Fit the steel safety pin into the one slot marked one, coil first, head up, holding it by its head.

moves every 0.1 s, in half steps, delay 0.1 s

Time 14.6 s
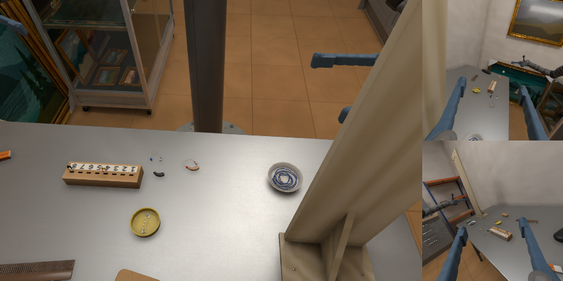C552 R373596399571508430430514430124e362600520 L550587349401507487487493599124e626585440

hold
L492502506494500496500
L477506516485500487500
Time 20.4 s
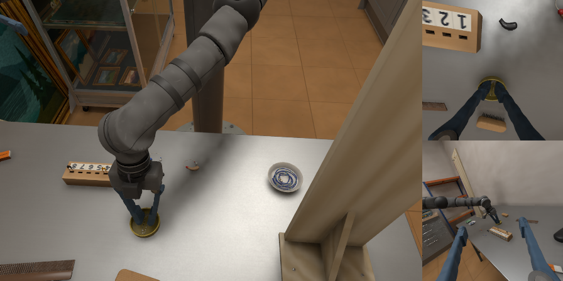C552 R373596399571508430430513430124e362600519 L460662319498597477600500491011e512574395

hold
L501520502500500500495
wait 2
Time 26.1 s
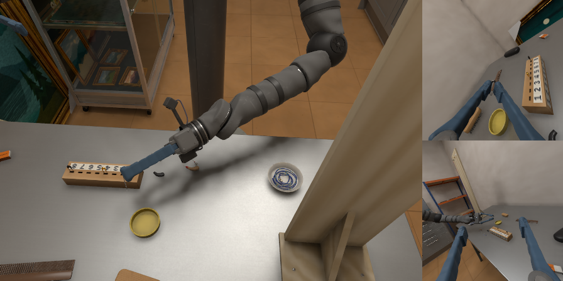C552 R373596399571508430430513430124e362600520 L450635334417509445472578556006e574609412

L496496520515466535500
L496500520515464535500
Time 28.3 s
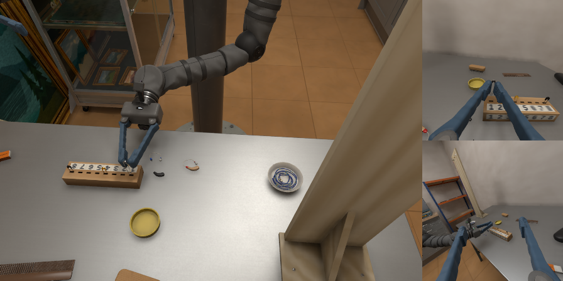C552 R373596399571508430430513430124e362600520 L448643345487517402401505514006e530631450

L501506502506494504500e492496493
hold
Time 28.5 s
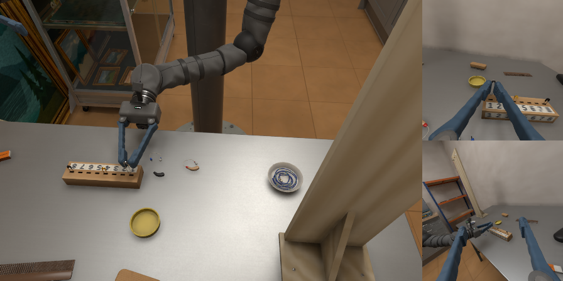C552 R373596399571508430430513430124e362600520 L448644346489520403401503511006e529631449

hold
hold
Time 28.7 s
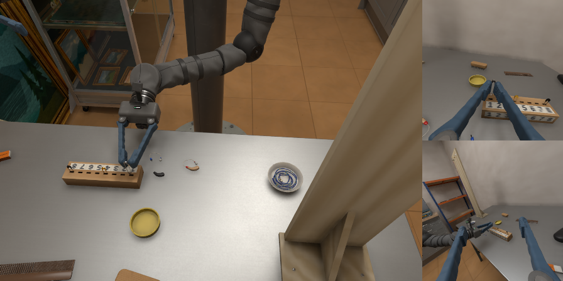C552 R373596399571508430430513430124e362600520 L448644346490521403401502511006e528630448

hold
Le504498489
Le515492463
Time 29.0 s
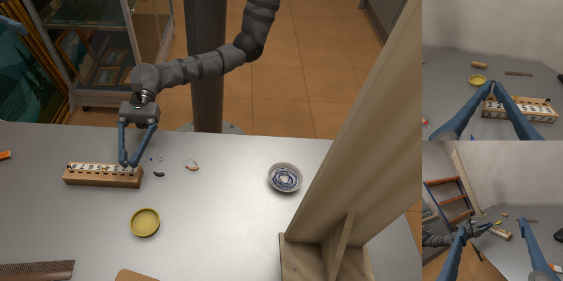C552 R373596399571508430430513430124e362600520 L448644346490521403401503511006e528630448

Le525486438
Le530478421
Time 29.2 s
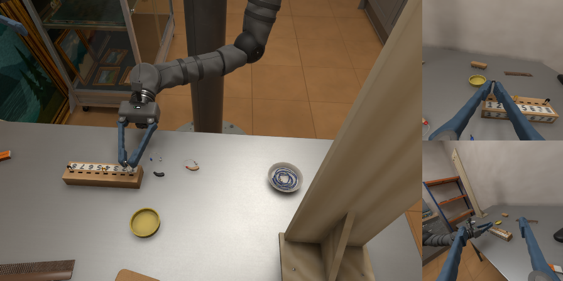C552 R373596399571508430430513430124e362600519 L448644346490520403401503511006e529630447

Le528470413
Le526464412
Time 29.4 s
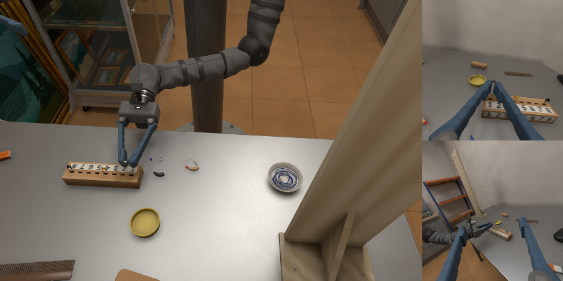C552 R373596399571508430430513430124e362600520 L448644346490520403401502511006e532629441

Le519460412
Le513460422
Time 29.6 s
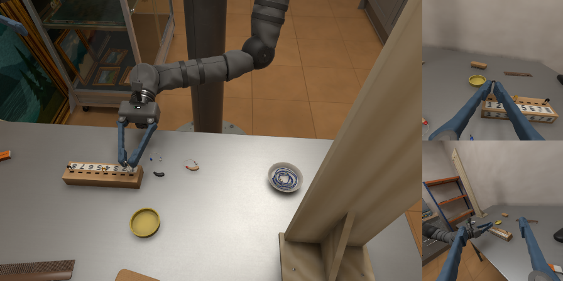C552 R373596399571508430430513430124e362600520 L448644346490520403401502511006e534626434

hold
hold
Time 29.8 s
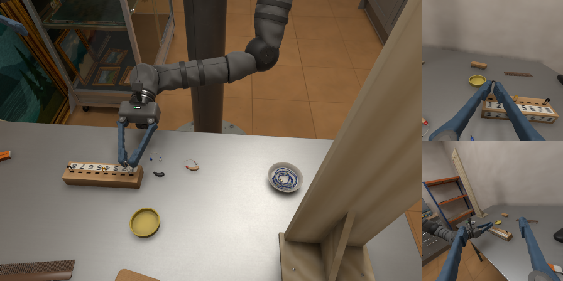C552 R373596399571508430430514430124e362600520 L448644346490520403401502511006e536623427

hold
hold
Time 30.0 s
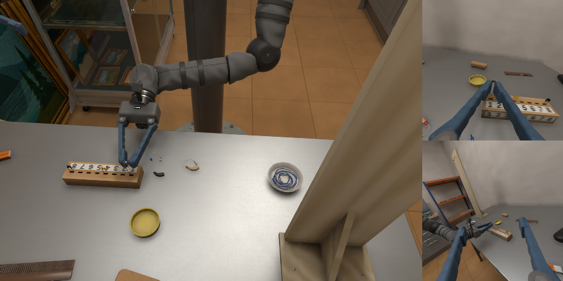C552 R373596399571508430430513430124e362600520 L448644346490520403401503511006e536621425

hold
L500506500504496503500
L499512503504494505500
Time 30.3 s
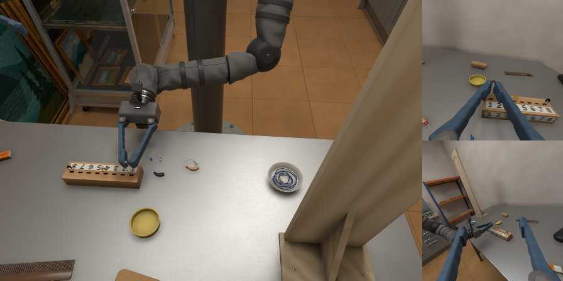C552 R373596399571508430430513430124e362600519 L448644346490521403401503511006e536621424

L499514503504494505500
L499512503
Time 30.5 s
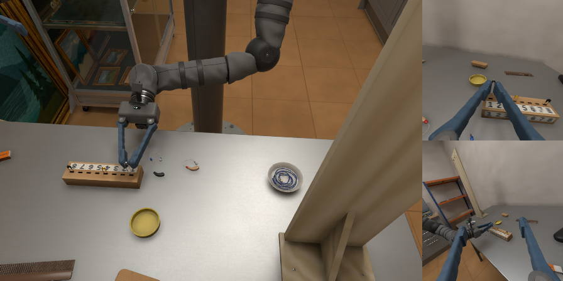C552 R373596399571508430430513430124e362600520 L448645346491522403400501509006e535621425

L500508500
hold
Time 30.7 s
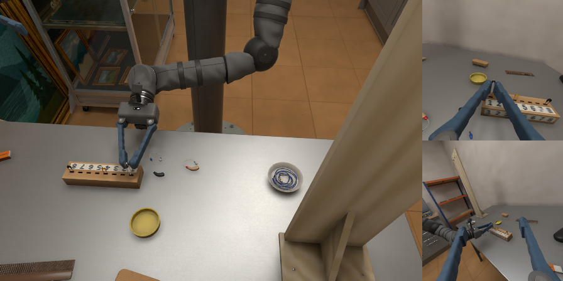C552 R373596399571508430430513430124e362600520 L448646346493522403400500508006e534622426

hold
hold
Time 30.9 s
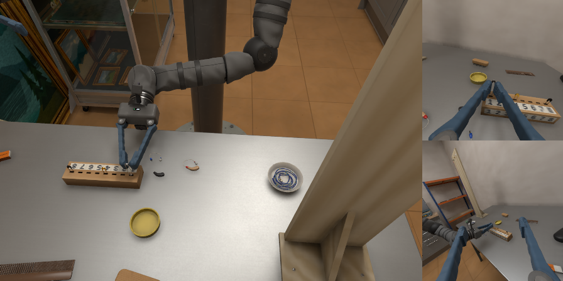C552 R373596399571508430430513430124e362600520 L448646346493522403400500508006e534622426

L498504501
L499508503
L499512503
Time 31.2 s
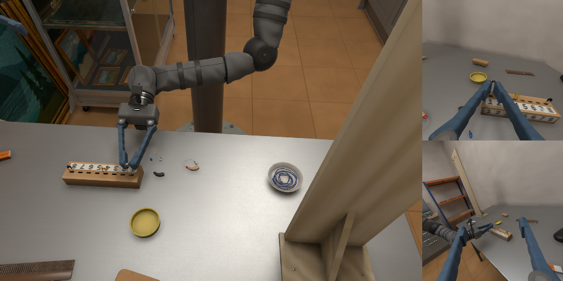C552 R373596399571508430430513430124e362600520 L448647346493522403400500508006e534622426

L501516502
L500516500
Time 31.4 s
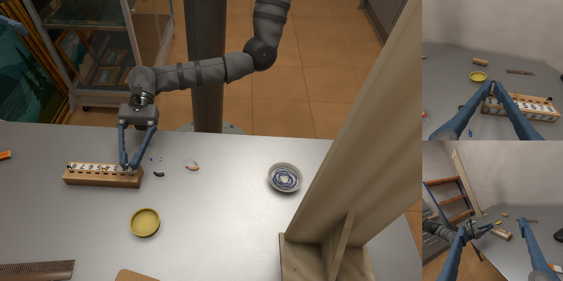C552 R373596399571508430430513430124e362600520 L448647346493522403400500508006e534622426

L500516500
L500514500
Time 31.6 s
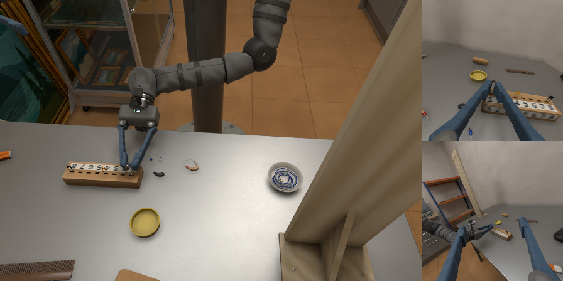C552 R373596399571508430430513430124e362600520 L448649346493523403400500508006e534622426

L500512500
hold
